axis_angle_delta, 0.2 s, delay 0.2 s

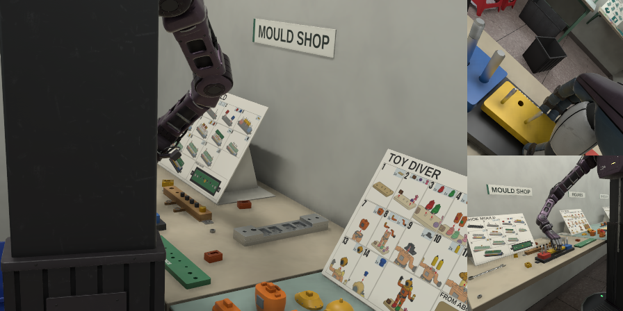R 408 -132 39, -1 2 -100, -28 96 2, 35, tips 13 14 104, 17 62 105, 3 62 105, -10 61 102, -23 59 92. Base. Camera -1138 18 594, 93 -25 -27, -25 -97 4

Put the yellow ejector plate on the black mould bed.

position: 0.0 0.2 -0.2; rotation: -0.92 -0.37 0.14 0.1; gripper: 2.0; thumb: 0.0 1.5 -0.3; index: 0.1 -0.8 -0.2; middle: 0.0 -0.6 -0.2; ring: 0.0 -0.2 0.0; little: 0.0 0.0 0.0
base: 0.0 0.0 0.0
